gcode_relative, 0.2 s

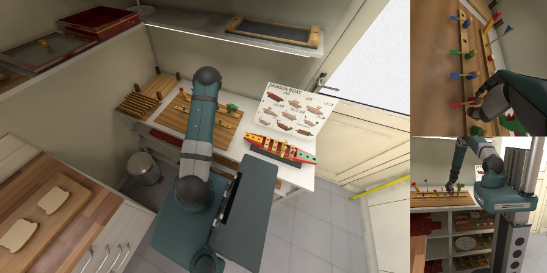R 228 -575 867, -28 -6 -96, 63 -77 -14, 18, tips 15 24 124, 16 70 126, 7 44 74. Base. Head -65 55. Camera -30 107 1671, 24 -52 -82, -91 -42 0

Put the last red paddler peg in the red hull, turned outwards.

G91 G1 X0.1 Y0.0 Z-0.3 A0.1 B-0.2 C-0.3 S9.6
M100 (thumb) -0.1 2.5 0.0
M100 (index) 0.0 -3.1 0.0
